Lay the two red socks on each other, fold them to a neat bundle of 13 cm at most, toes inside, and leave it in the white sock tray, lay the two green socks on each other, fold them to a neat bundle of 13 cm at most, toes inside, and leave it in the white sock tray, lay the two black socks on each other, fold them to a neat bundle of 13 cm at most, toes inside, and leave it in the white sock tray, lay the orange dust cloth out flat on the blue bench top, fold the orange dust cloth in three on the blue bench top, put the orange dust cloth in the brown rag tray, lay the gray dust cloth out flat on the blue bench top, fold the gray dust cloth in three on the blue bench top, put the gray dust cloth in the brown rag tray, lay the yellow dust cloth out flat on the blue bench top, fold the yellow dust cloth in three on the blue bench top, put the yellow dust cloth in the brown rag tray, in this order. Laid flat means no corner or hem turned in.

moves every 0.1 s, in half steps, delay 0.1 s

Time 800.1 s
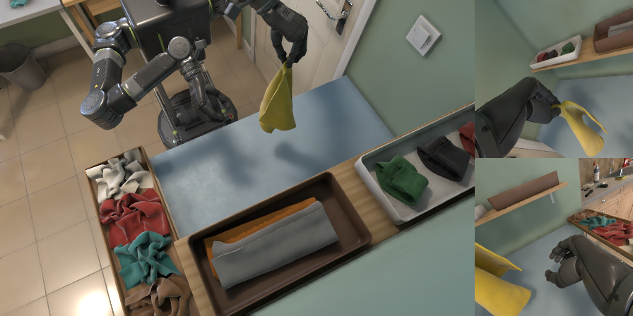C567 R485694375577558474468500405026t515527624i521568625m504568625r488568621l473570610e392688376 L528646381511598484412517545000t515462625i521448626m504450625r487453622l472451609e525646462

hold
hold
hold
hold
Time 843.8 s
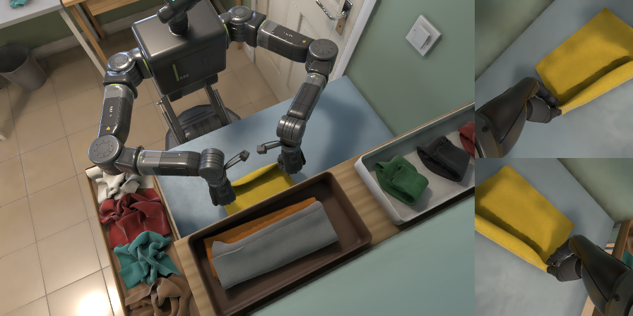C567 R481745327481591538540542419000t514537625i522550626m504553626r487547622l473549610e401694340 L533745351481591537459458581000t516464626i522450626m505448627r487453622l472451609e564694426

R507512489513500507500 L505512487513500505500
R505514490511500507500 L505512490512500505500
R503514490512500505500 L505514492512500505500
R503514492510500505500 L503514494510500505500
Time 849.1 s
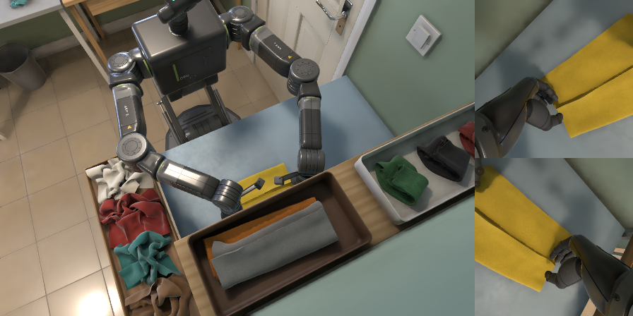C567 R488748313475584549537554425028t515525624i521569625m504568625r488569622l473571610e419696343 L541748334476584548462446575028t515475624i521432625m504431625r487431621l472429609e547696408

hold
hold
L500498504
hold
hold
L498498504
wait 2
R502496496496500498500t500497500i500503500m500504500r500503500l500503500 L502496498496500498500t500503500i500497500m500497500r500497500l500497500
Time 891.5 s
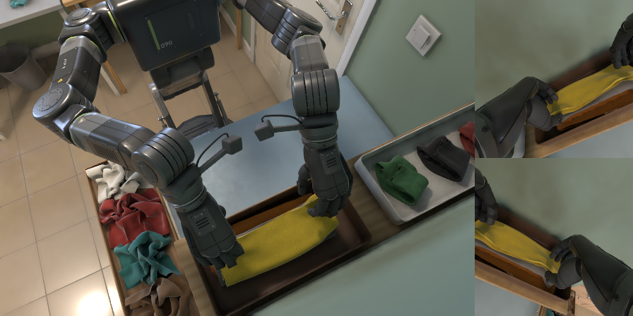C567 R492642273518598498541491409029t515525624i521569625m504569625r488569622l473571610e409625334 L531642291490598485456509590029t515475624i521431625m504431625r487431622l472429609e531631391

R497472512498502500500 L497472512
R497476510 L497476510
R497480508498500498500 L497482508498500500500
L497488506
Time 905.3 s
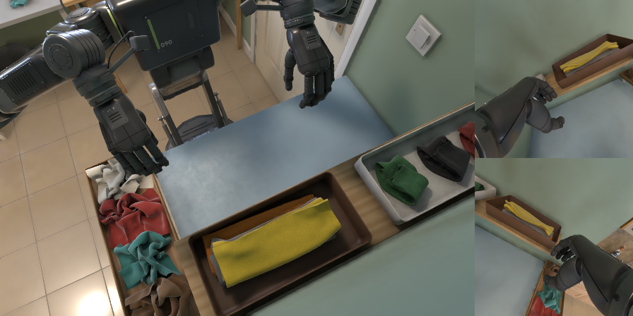C567 R455634314522597491542483411045t515517624i521577626m504577625r488577622l472580609e363627338 L529634346494597478452517586041t515481624i521425625m504426625r487424621l472423609e564639422

L503498438502502496500t500495500i500504500m500505500r500505500l500505500
L505498434503502494500t500496500i500504500m500505500r500504500l500505500
L505498436t500496500i500504500m500505500r500504500l500505500
L507496438500500496500t500496500i500504500m500505500r500504500l500505500
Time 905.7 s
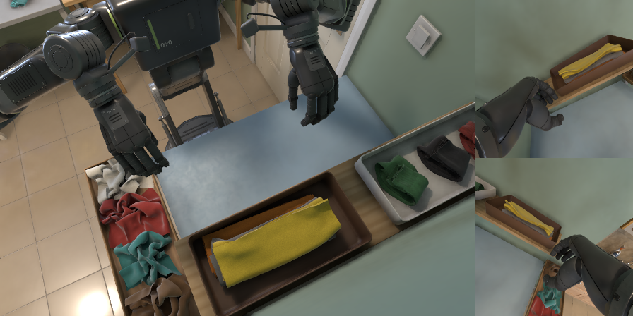C567 R455634314522597491542483411045t515517624i521577626m504577625r488577622l472580609e363627338 L530634334496598480454516587031t515477624i521430625m504431625r487430621l472429609e561637417

L506496440498500496500t500495500i500504500m500505500r500504500l501505500
L508496441498500496500t500495500i500504500m500505500r500504500l501505500
L510500443500500496500t500495500i500504500m500505500r500504500l500505500
L510500445500502496500t500495500i500504500m500505500r500504500l500505500
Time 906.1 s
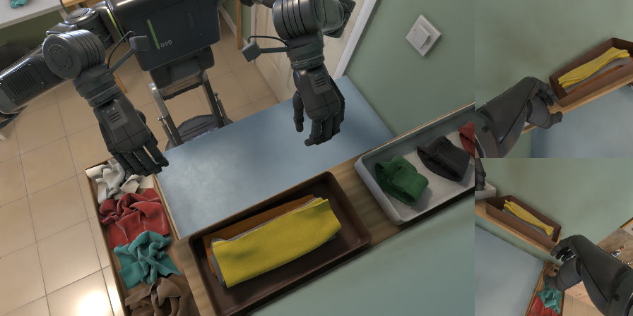C567 R455634314522597491542483411045t515517624i521577626m504577625r488577622l472580609e363627338 L531634322499598480455517587020t515471625i521435625m504437625r487434621l473435609e555635410

L512498447500502496500t500495500i500504500m500505500r500504500l500505500
L512500447t500495500i500504500m500505500r500504500l500505500
L514502447500500496500t500495500i500504500m500505500r500504500l500505500
L513504449t500495500i500505500m500505500r500504500l500505500
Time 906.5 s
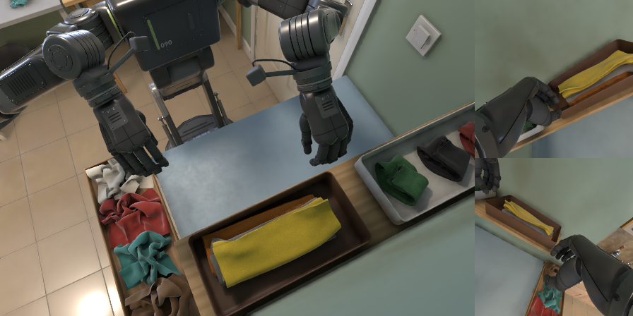C567 R455634314522597491542483411045t515517624i521577626m504577625r488577622l472580609e363627338 L534634309501598482456517588007t516465625i521440625m504444626r487440621l472442609e547633402

L513504449t499495500i500505500m500505500r500504500l500505500
L513506451498502498500t499495500i500505500r500504500
L515508453498502496500t500495500i500505500r500505500
L515508457i500505500r500505500
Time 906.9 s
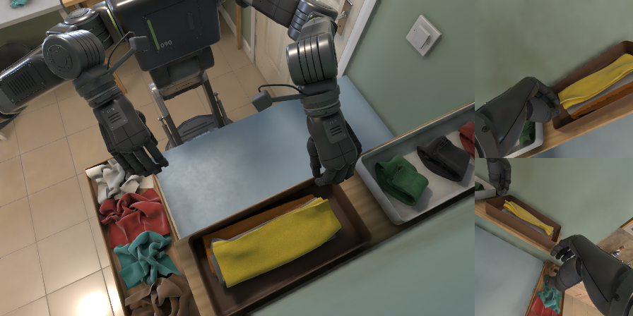C567 R455634314522597491542483411045t515517624i521577626m504577625r488577622l472580609e363627338 L536636300502598482457517589000t515460625i521445625m504449626r487444621l472447609e541631398

L512510461500500498500t501493498i500503499m500502499r500504500
L512510467500500498500t502482493i499508496m500505497
L511510471500500496500i499508496
L511510473t501490496i500505498m500503499
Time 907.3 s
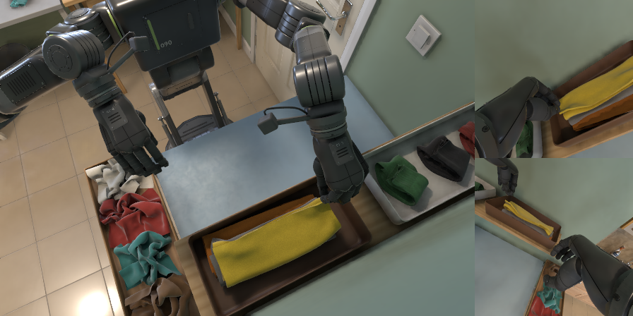C567 R455634314522597491542483411045t515517624i521577626m504577625r488577622l472580609e363627338 L539638291504599483458517589000t515455624i521447625m504450625r487449621l472447609e531628392

L509512475500500496500t501498499i500502499m500501500
L509516477500500496500
L508516483500500496500t500498499
L505516490500498496500
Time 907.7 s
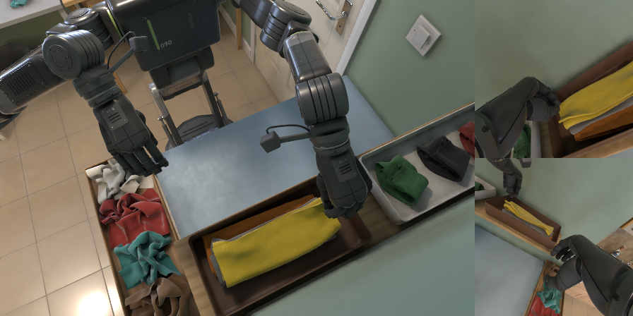C567 R455634314522597491542483411045t515517624i521577626m504577625r488577622l472580609e363627338 L541642285506599484458517589000t515457624i521446625m504450625r487449621l472447609e521625389

L504516496i500502500
L502516500e502502500
L504516504500500500500
L503514506t501496499i500503499
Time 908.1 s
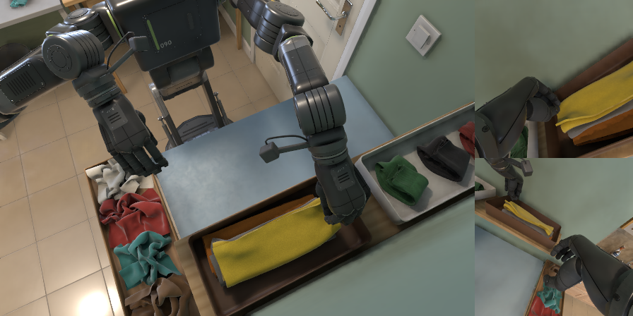C567 R455634314522597491542483411045t515517624i521577626m504577625r488577622l472580609e363626338 L541645284508599485458517589000t515457624i521446626m504450625r487449621l472447609e521626388

L499514506
L499514506502500500500
L499510506
L497508506e502498498
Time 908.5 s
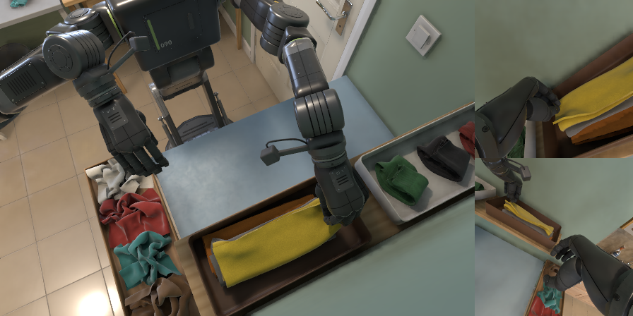C567 R455634314522597491542483411045t515517624i521577626m504577625r488577622l472580609e363627338 L541648284507599485458516589000t515457624i522447626m504450625r487449621l472447609e523628389

L499504506500500502500
L501500506
hold
hold
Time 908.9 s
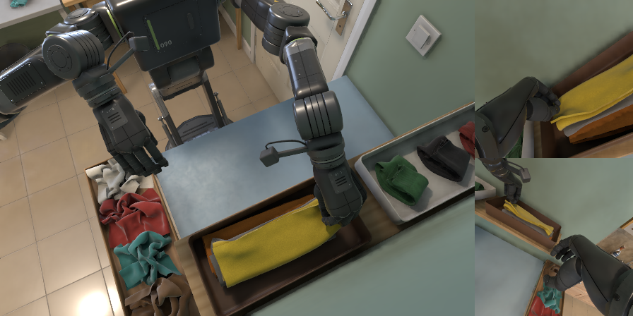C567 R455634314522597491542483411045t515517624i521577626m504577625r488577622l472580609e363627338 L541649284506599486458516589000t515457624i522447626m504450625r487449621l472447609e524627389

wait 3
L501498506
hold
hold
L501498506
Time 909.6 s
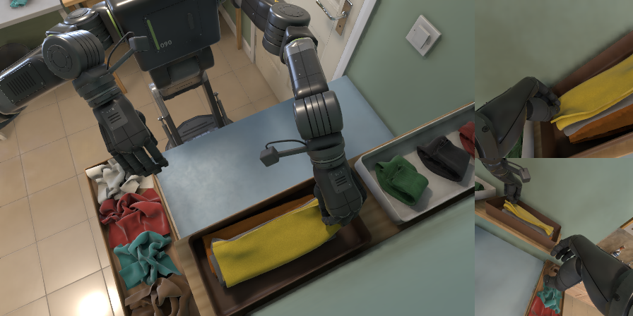C567 R455634314522597491542483411045t515517624i521577626m504577625r488577622l472580609e363627338 L541649284506599486458516589000t515457624i522447626m504450625r487449621l472447609e524628389

hold
hold
L499498508
L499498510
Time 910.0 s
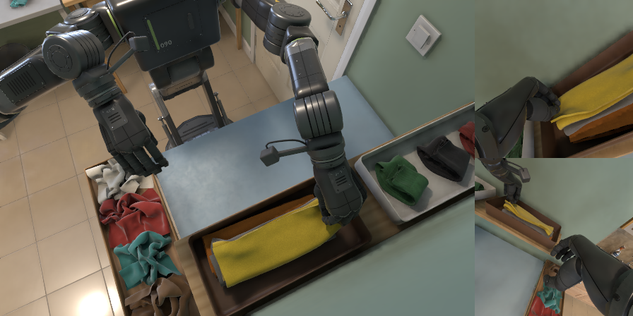C567 R455634314522597491542483411045t515517624i521577626m504577625r488577622l472580609e363627338 L541649285507599486458516589000t515457624i522447626m504450625r487449621l472447609e525628389

L499500512502500500500
L497500512
L495500512
L495500513
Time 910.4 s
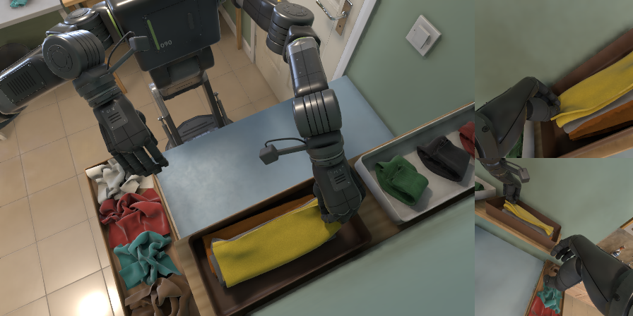C567 R455634314522597491542483411045t515517624i521577626m504577625r488577622l472580609e363627338 L540649286507599487458515589000t515457624i522447626m504450625r487449621l472447609e527628390

L497500514502500502500m500502499r500504500l500503500
L497500514t501486495i499508497m500505498l500504500
L497500512t503476489i498513494m501508496
L497500512t504472486i498516493m501509496
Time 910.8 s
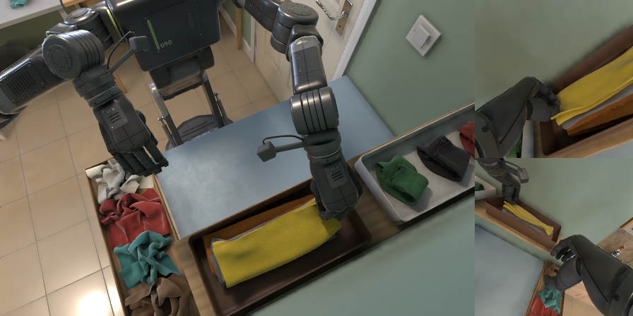C567 R455634314522597491542483411045t515517624i521577626m504577625r488577622l472580609e363627338 L539650288506599487458514590000t515456624i522447626m504450625r487452622l472449609e529629391

L497502512m501508496
L497502512t504475487
L499502512
L499502512
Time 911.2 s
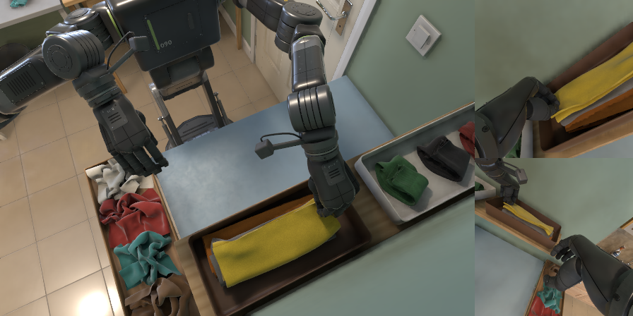C567 R455634314522597491542483411045t515517624i521577626m504577625r488577622l472580609e363627338 L538650289506599487458514590000t514453623i520446626m504451625r487453621l472451609e532630393

L497504512
L497504510
L499504510
L497506510
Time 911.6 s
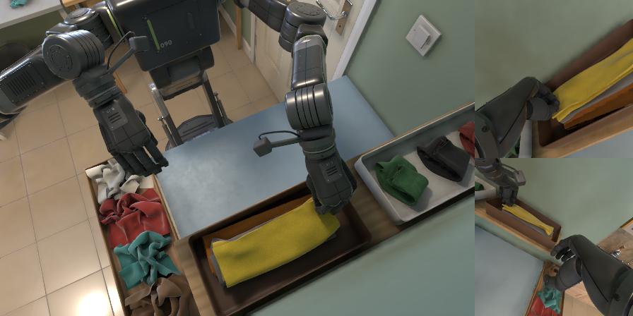C567 R455634314522597491542483411045t515517624i521577626m504577625r488577622l472580609e363627338 L538651290506599487458514590000t514453623i520446626m504451625r487453621l472451609e535631394

L497506508
L499506508
hold
L501502506
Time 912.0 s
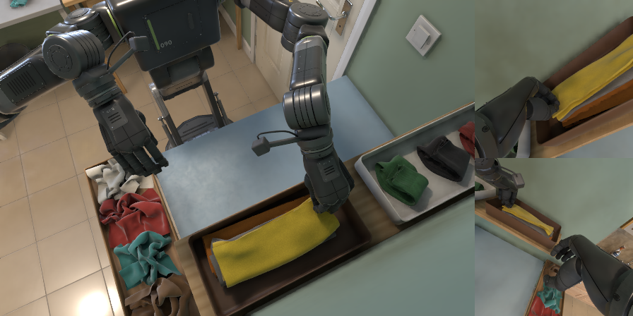C567 R455634314522597491542483411045t515517624i521577626m504577625r488577622l472580609e363627338 L537653291506599487458514590000t514453623i520446626m504451625r487453621l472451609e536632394

hold
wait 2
L500496504
L500494504
L500490504
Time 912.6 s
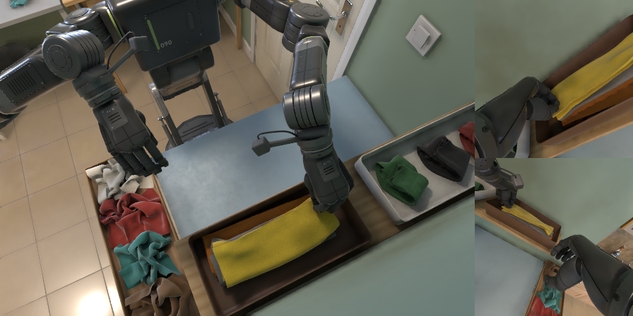C567 R455634314522597491542483411045t515517624i521577626m504577625r488577622l472580609e363627338 L537653292506599488458514590000t514453623i520446626m504451625r487453621l472451609e537632395

L502488504
L502484504
L500484504
L499482506
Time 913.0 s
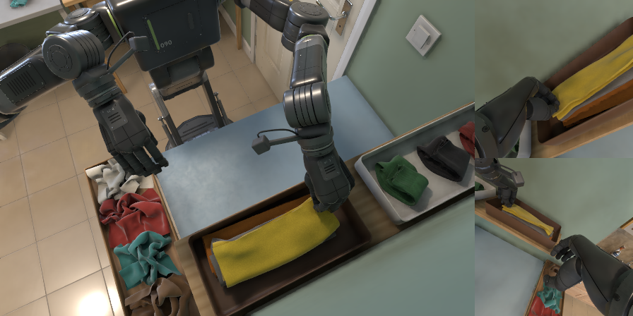C567 R455634314522597491542483411045t515517624i521577626m504577625r488577622l472580609e363627338 L537652292506599487458514590000t514453623i520446626m504451625r487453621l472451609e536631394

L499480506
L501476506
L501474508
L499470510498500502500
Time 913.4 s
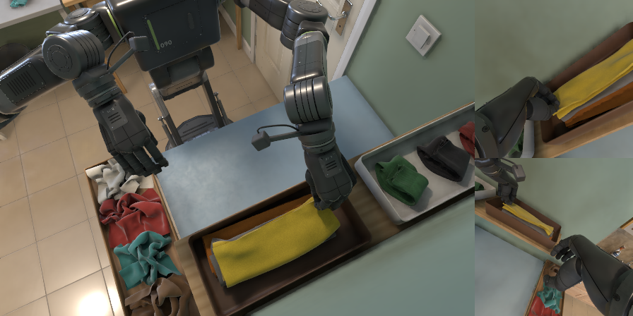C567 R455634314522597491542483411045t515517624i521577626m504577625r488577622l472580609e363627338 L537647292506599488458514590000t514453623i520446626m504451625r487453621l472451609e535629394

L499468514496500502500
L500468516496500502500t504479490i500515494m500505497r500496500l500498500
L500470516496500502500l500496500
L500474514t503483492i500513495m501504497e505484509
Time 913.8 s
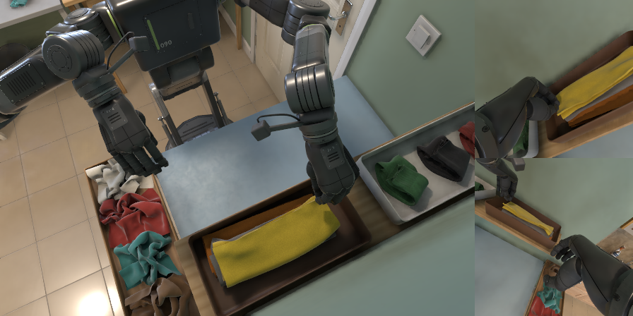C567 R455634314522597491542483411045t515517624i521577626m504577625r488577622l472580609e363627338 L537642294505599486458515589000t514453623i520445626m504451625r487452621l472451609e536627396

L499480512498500502500t502492496i501508497m501502499
L501488508t501498498i501505498m500500499
Lt500502499i501502499m499500500
hold
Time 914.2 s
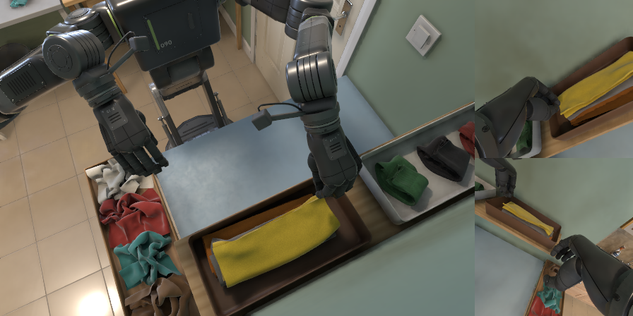C567 R455634314522597491542483411045t515517624i521577626m504577625r488577622l472580609e363627338 L536639295504599484457516589000t515454623i522446626m504451625r487449621l472447609e537625397

hold
hold
L498494516500500502500t500501500i500499500m500497500r500498501l500498500
L495490528t500512502i501490501m500491501r499488501l499491501
L496486542498500504500t500525502i501482501m500479502r500477501l499481501
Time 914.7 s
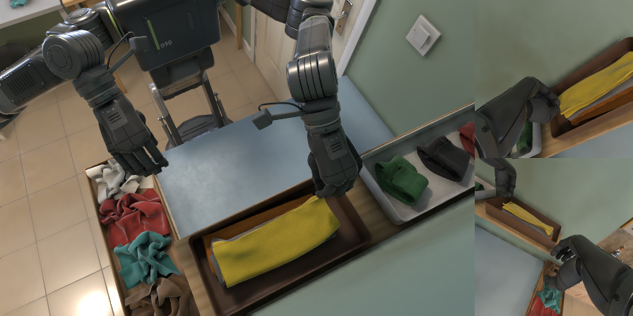C567 R455634314522597491542483411045t515517624i521577626m504577625r488577622l472580609e363627338 L536638296503599484457516589000t515456622i522445626m503449625r487448622l472446609e540625398

L494484552496498504500t500526501i499481500m500479500r501482500l500481500
L494484558496498504500i499485500r501490499l501486500
L491484561498500504500i499492499m501490499r500493499l501491499
L491486561498500504500l501494499
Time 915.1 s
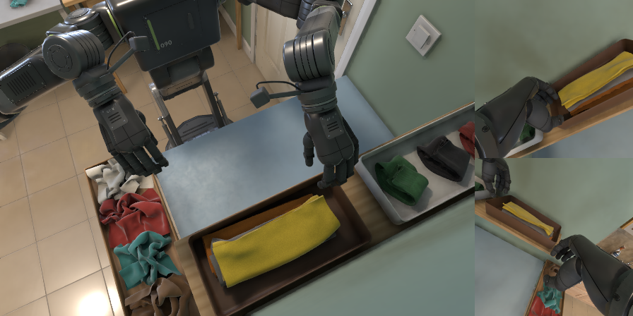C567 R455634314522597491542483411045t515517624i521577626m504577625r488577622l472580609e363627338 L535636306502598481456517588041t515483624i522424626m503428625r488428622l472425610e548626405

L491488561498498504500
L491492561500498504500t500500501i499500500
L491494561500500504500e532502538
L491498563500500504500e532502540
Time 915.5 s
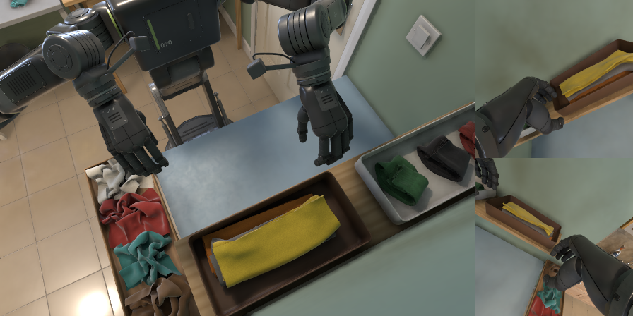C567 R455634314522597491542483411045t515517624i521577626m504577625r488577622l472580609e363627338 L533634316500598480455518587046t515484624i521422625m504423625r487423622l472421609e554628411

L491498565500500504500
L491498567499498506500
L491498567
L491498569500500504500
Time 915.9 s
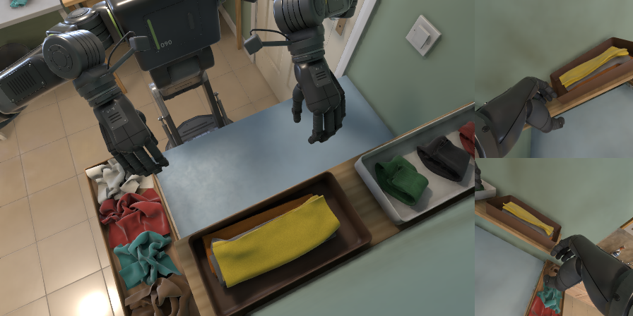C567 R455634314522597491542483411045t515517624i521577626m504577625r488577622l472580609e363627338 L531634330497598478454518587046t515484625i521423626m504423625r487423622l472421609e561629421

L491498567500500504500
L493498566
L494498560500500502500
L493498550500500502500
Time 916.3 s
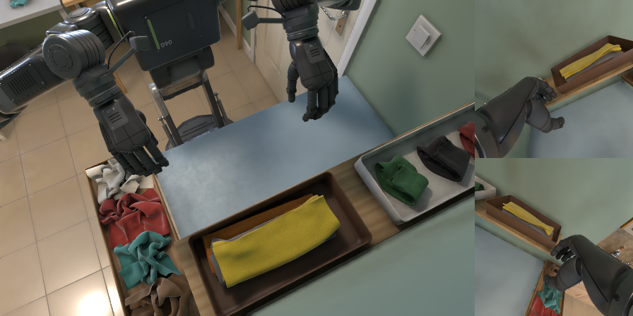C567 R455634314522597491542483411045t515517624i521577626m504577625r488577622l472580609e363627338 L529634341495597478453517587046t515484625i521423626m504423625r487423622l472421609e565630426

L494498536e510496523
L496498520
hold
hold
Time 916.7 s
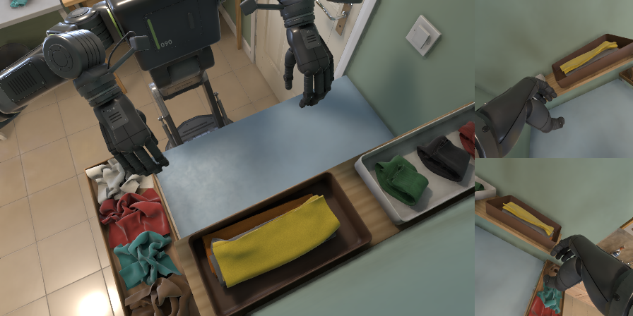C567 R455634314522597491542483411045t515517624i521577626m504577625r488577622l472580609e363627338 L529634349494597477453517586046t515484625i521423626m504423625r487423622l472421609e567630431

L500498502
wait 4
L498498502
hold
hold
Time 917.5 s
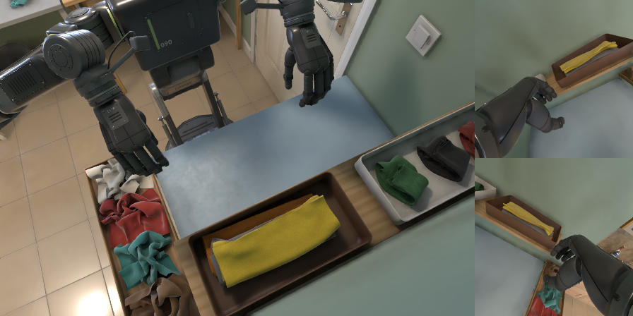C567 R455634314522597491542483411045t515517624i521577626m504577625r488577622l472580609e363627338 L528634349494597478453517587046t515484625i521423626m504423625r487423622l472421609e567630431

L500498502
hold
R500498504t500495500i500505500m500506500r500505500l500504500 L500498504t500505500i500495500m500495500r500494500l500495500
R497498506t500489500i500511500m500511500r500511500l500511500 L499498506t500510500i500490500m500489500r500489500l500489500
R495498510t500484500i500516500m500516500r500515500l500512499 L499498510t500515500i500485500m500485500r500485500l500488499
R495500512t500482500i500516500m500517500r500516500l501512497 L497500514t500518500i500485500m500483500r500483500l501488497
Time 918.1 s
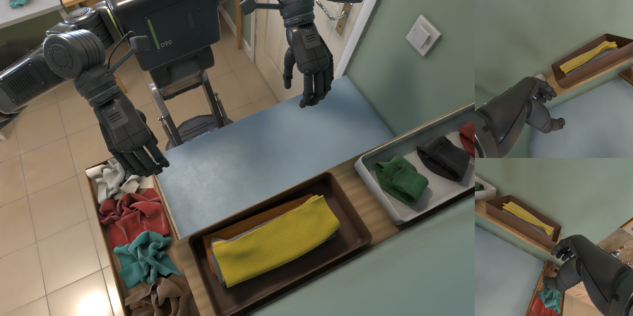C567 R455634314522597491542483411054t515512624i521581626m504582625r488582622l472585610e363627338 L528634349494597478453517587054t515488625i521418626m504418625r487418622l472415609e567630431

R495500513t500485500i500514500m500518500r500517500l500512494 L496500516t500518499i500486500m500482500r500482500l501490496
R495500513t500487498i500510499m500514500r500514500 L496502516t501514498i500489499m500486500r500489500
R495500512i500507499m500508500 L498500516r500493500l499493496
R495500512t500496499i500504499l499506497 L498500516t500503499i500495499r500496500l499493496
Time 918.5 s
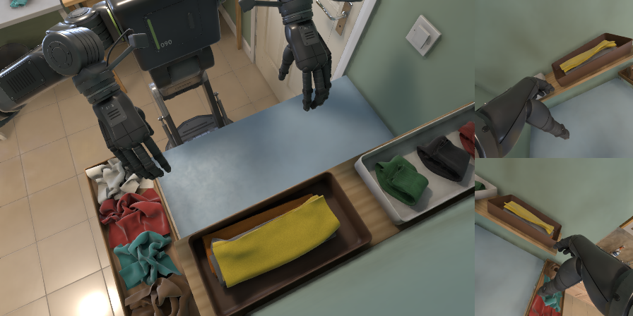C567 R454634316522597491542483411096t515490624i521601626m504605625r488605622l473598605e361627339 L528634352494597478453517587096t515510624i521398625m504395626r487396622l473402605e568630433

R495500513l499506497 L496500516l499494497
R495500513 L496500516
R493500513 L496500516
R493502513i500501500 L498500516
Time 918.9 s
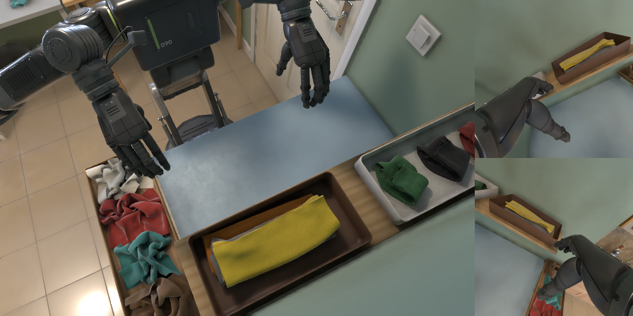C567 R453635318522597491542483411096t515488623i521605624m504606625r488606622l472604602e360627339 L527635354494597478453517587096t515512623i521396625m504394626r487393622l472396602e569631435

R495502513 L496502516
R495500512 L496500516
R495500512 L496500516
R495500513 L496500516
